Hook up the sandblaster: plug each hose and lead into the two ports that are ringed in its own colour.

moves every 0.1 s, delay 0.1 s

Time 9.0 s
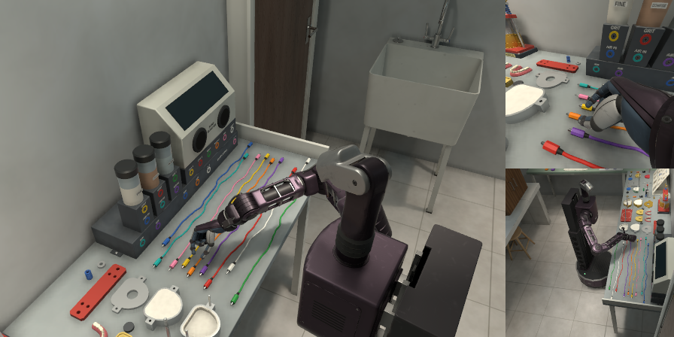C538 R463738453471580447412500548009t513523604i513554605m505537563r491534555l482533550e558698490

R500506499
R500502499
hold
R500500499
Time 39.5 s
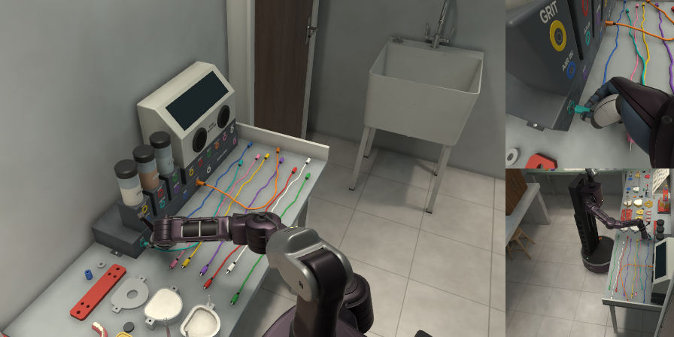C538 R425743465434575504544534583000t513531603i514551605m506538552r492536547l482535542e509693431

R493499499
R492499499
R491499499500500501500t508524489
hold
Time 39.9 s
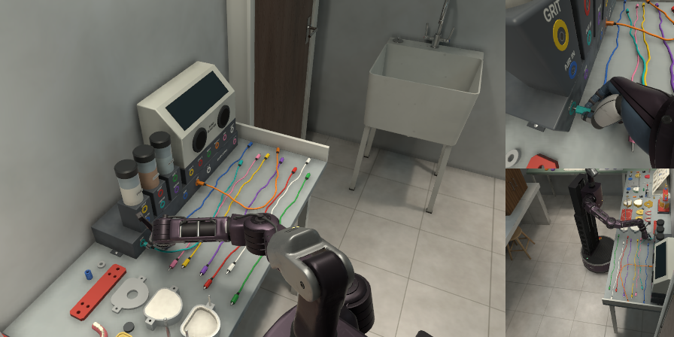C538 R424743465435576504544534583000t511532603i513551605m506538552r492536547l482535542e507693430

hold
hold
R492499498
R490499498
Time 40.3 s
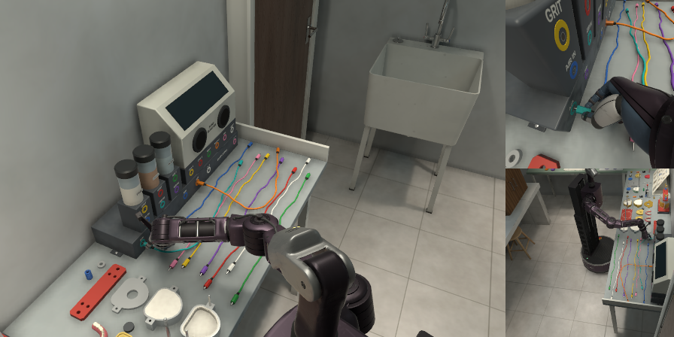C538 R424743465435576504545534583000t511532603i513551605m506538552r492536547l482535542e507693430

Rt510523488i506473486
R489499498t505525488
hold
hold
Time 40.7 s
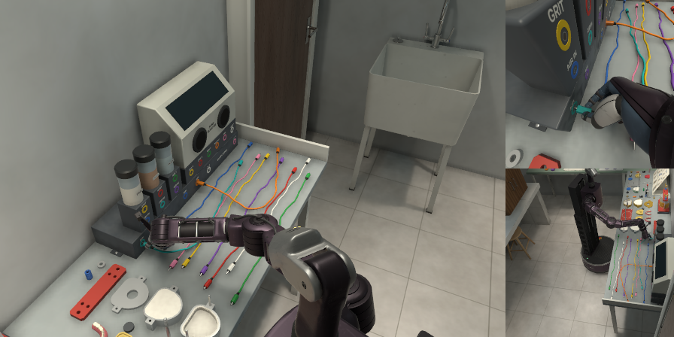C538 R423743465435576504545534583000t509533603i513551605m506538552r492536547l482535542e506693429

hold
hold
R495499498t506518492i504478491
R498499499t502506498i501492498
R498499499t500499500i500501500
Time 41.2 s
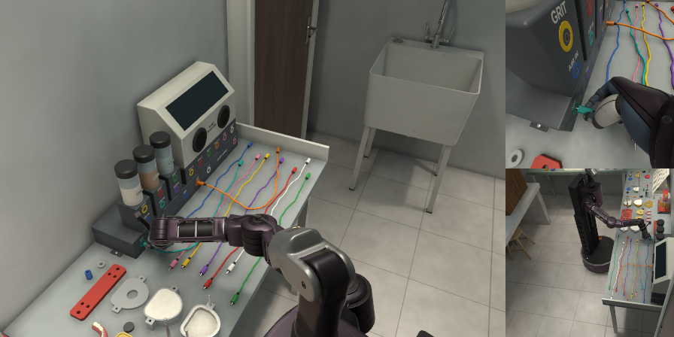C538 R423742465435576504545534583000t508533603i513552605m506538552r492536547l482535542e506693429

Rt500497500i500503500
Rt500496500i500503500
R500500498
R505501497500499500500
